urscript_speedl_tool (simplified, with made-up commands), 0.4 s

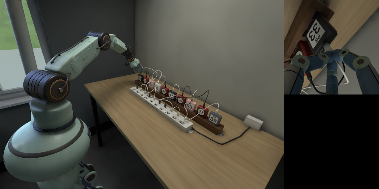R -3 415 1217, 50 80 33, 59 -59 54, 0, tips 0 -4 145, 7 5 148, -6 5 148. Base. Camera 556, 2 48 88, 100 -3 0

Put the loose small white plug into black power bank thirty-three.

speedl(in_tool([-0.002, 0.005, -0.006, 0.00, 0.00, 0.00]), a=5)
rq_move(255)
set_thumb([0.000, -0.017, 0.011])
set_index([0.021, 0.014, 0.017])
set_middle([-0.020, 0.014, 0.017])
set_base([0.000, 0.000, 0.000])
